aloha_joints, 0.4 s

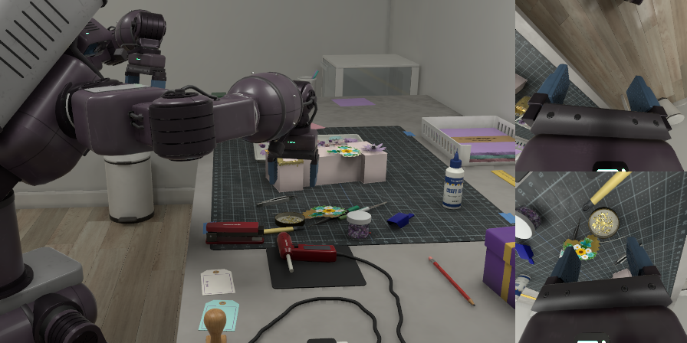R joints -35 74 78 124 95 -87 -16, 469 -554 103, 1 0 -100, -49 87 0, 75. L joints 138 43 -60 124 -64 98 -64, 493 -29 220, -19 0 -98, 0 100 0, 94. Torso joints 32. Camera -478 -1298 514, 71 63 -31, 66 -75 -1
[2.409, 0.759, -1.042, 2.172, -1.110, 1.714, -1.116, 1.00, -0.608, 1.293, 1.353, 2.161, 1.660, -1.517, -0.277, 0.79, 0.032]

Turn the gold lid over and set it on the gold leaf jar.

[2.410, 0.759, -1.042, 2.172, -1.110, 1.715, -1.116, 1.00, -0.608, 1.298, 1.322, 2.162, 1.641, -1.494, -0.262, 0.79, 0.032]
